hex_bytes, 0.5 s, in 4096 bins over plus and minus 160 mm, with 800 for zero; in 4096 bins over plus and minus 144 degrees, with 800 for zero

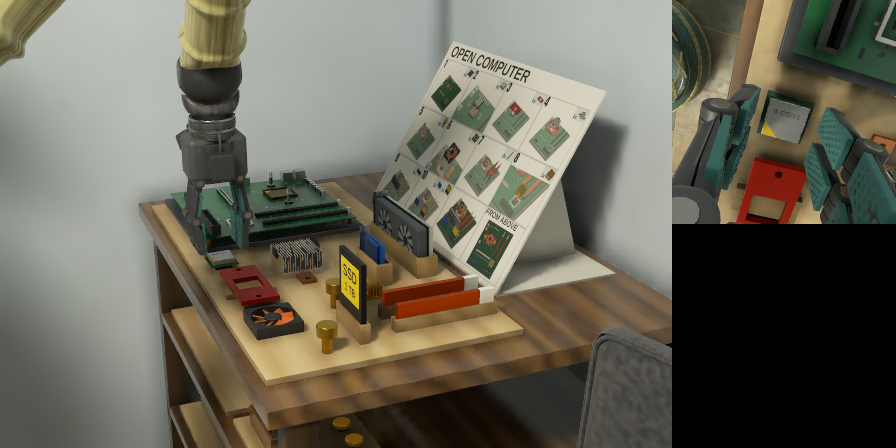R -171 487 1279, 0 100 0, 93 0 36, 47. Camera 544, 0 35 94, 100 1 0

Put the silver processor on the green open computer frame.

7FE7FF8EC8048037FC94A
